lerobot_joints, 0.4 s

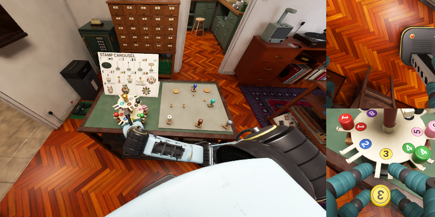R joints 11 8 -55 123 -24 -94 139, 428 -9 129, 71 1 -70, 1 -100 1, 16, tips 19 -16 131, 19 16 131, -19 18 131, -19 -18 131. L joints 37 129 -21 113 -53 97 -85, 292 451 398, 0 0 -100, 0 -100 0, 112, tips 19 66 131, 19 -66 131, -19 -66 131, -19 66 131. Torso joints 750. Base. Head -26 52. Camera 119 -30 622, 55 -27 -79, -44 -90 0
{"right_j1.pos": 10.7, "right_j2.pos": 8.4, "right_j3.pos": -55.2, "right_j4.pos": 122.5, "right_j5.pos": -23.5, "right_j6.pos": -94.2, "right_j7.pos": 139.2, "right_grip.pos": 14, "right_thumb_x.pos": 18.7, "right_thumb_y.pos": -16.1, "right_thumb_z.pos": 130.9, "right_index_x.pos": 18.6, "right_index_y.pos": 15.9, "right_index_z.pos": 131.1, "right_middle_x.pos": -18.6, "right_middle_y.pos": 17.7, "right_middle_z.pos": 131.5, "right_ring_x.pos": -18.6, "right_ring_y.pos": -18.0, "right_ring_z.pos": 131.5, "left_j1.pos": 37.1, "left_j2.pos": 129.5, "left_j3.pos": -20.8, "left_j4.pos": 113.1, "left_j5.pos": -52.9, "left_j6.pos": 97.0, "left_j7.pos": -84.7, "left_grip.pos": 100, "left_thumb_x.pos": 18.6, "left_thumb_y.pos": 66.1, "left_thumb_z.pos": 131.0, "left_index_x.pos": 18.6, "left_index_y.pos": -66.1, "left_index_z.pos": 131.0, "left_middle_x.pos": -18.6, "left_middle_y.pos": -66.1, "left_middle_z.pos": 131.0, "left_ring_x.pos": -18.6, "left_ring_y.pos": 66.1, "left_ring_z.pos": 131.0, "t1.pos": 749.6, "forward.pos": 0.0, "left.pos": 0.0, "turn_left.pos": 0.0, "pan.pos": -25.9, "tilt.pos": 52.5}

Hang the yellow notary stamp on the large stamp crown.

{"right_j1.pos": 11.9, "right_j2.pos": 9.0, "right_j3.pos": -54.3, "right_j4.pos": 121.8, "right_j5.pos": -21.0, "right_j6.pos": -93.2, "right_j7.pos": 139.1, "right_grip.pos": 14, "right_thumb_x.pos": 18.7, "right_thumb_y.pos": -16.3, "right_thumb_z.pos": 131.0, "right_index_x.pos": 18.6, "right_index_y.pos": 15.9, "right_index_z.pos": 130.9, "right_middle_x.pos": -18.6, "right_middle_y.pos": -0.3, "right_middle_z.pos": 124.5, "right_ring_x.pos": -18.6, "right_ring_y.pos": 1.0, "right_ring_z.pos": 124.5, "left_j1.pos": 37.1, "left_j2.pos": 129.5, "left_j3.pos": -20.9, "left_j4.pos": 113.0, "left_j5.pos": -52.9, "left_j6.pos": 97.0, "left_j7.pos": -84.7, "left_grip.pos": 100, "left_thumb_x.pos": 18.6, "left_thumb_y.pos": 66.1, "left_thumb_z.pos": 131.0, "left_index_x.pos": 18.6, "left_index_y.pos": -66.1, "left_index_z.pos": 131.0, "left_middle_x.pos": -18.6, "left_middle_y.pos": -66.1, "left_middle_z.pos": 131.0, "left_ring_x.pos": -18.6, "left_ring_y.pos": 66.1, "left_ring_z.pos": 131.0, "t1.pos": 749.3, "forward.pos": 0.0, "left.pos": 0.0, "turn_left.pos": 0.0, "pan.pos": -25.8, "tilt.pos": 52.5}
